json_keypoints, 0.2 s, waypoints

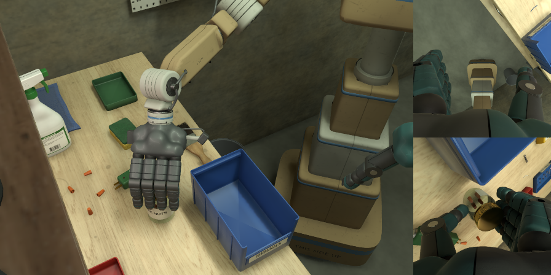R 714 -519 74, 51 10 -85, 83 18 52, 59, tips 0 -45 179, 43 40 183, 14 40 183, -14 40 183, -43 40 183. L 683 -8 240, 0 0 -100, 0 -100 0, 156, tips 0 97 180, 43 -93 183, 14 -93 183, -14 -93 183, -43 -93 183. Camera 1216 -249 865, -66 -19 -73, -28 96 0
{"right": {"points": [652.5, -531.2, 176.3, 681.1, -526.8, 53.4, 747.0, -512.1, 94.8], "thumb": [0.0, -44.8, 179.3], "index": [42.7, 40.2, 182.6], "middle": [14.2, 40.3, 182.6], "ring": [-14.2, 40.3, 182.6], "little": [-42.7, 40.2, 182.6]}, "left": {"points": [683.6, -8.4, 359.9, 683.4, -96.2, 239.6, 682.8, 80.2, 240.3], "thumb": [0.0, 96.6, 180.2], "index": [42.7, -93.4, 183.4], "middle": [14.2, -93.4, 183.4], "ring": [-14.2, -93.4, 183.4], "little": [-42.7, -93.4, 183.4]}}

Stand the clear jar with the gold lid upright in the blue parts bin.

{"right": {"points": [655.1, -527.9, 197.3, 689.3, -521.7, 78.2, 741.9, -509.5, 110.5], "thumb": [0.0, -18.2, 173.8], "index": [42.7, 29.8, 180.9], "middle": [14.2, 28.3, 180.7], "ring": [-14.2, 28.3, 180.7], "little": [-42.7, 29.8, 180.9]}, "left": {"points": [684.9, -8.9, 359.3, 684.6, -96.7, 239.0, 684.0, 79.7, 239.6]}}
